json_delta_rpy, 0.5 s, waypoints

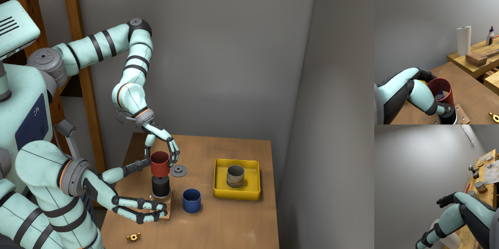R 474 -347 462, 92 38 -7, 37 -92 -13, 81, tips 13 -10 103, 18 89 104, 3 90 105. L 421 22 172, -1 -51 -86, -100 3 -1, 47, tips 13 -10 104, 20 -69 106, 5 -70 105. Base. Camera 578 -835 965, -7 79 -61, 100 9 -1

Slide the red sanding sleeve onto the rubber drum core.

{"right": {"position": {"x": 0.5, "y": -0.1, "z": -0.2}, "rotation": {"roll": 0.0, "pitch": 0.1, "yaw": 0.0}}, "left": {"position": {"x": -1.6, "y": -0.5, "z": -19.6}, "rotation": {"roll": -0.2, "pitch": 0.4, "yaw": -0.4}, "grip": 0.40, "thumb": {"thumb_x": 1.0, "thumb_y": -10.3, "thumb_z": -1.0}, "index": {"index_x": -0.5, "index_y": 5.6, "index_z": -0.2}, "middle": {"middle_x": 0.0, "middle_y": 5.9, "middle_z": -0.9}}, "base": {"forward": 0.0, "left": 0.1, "turn_left": 0.0}}
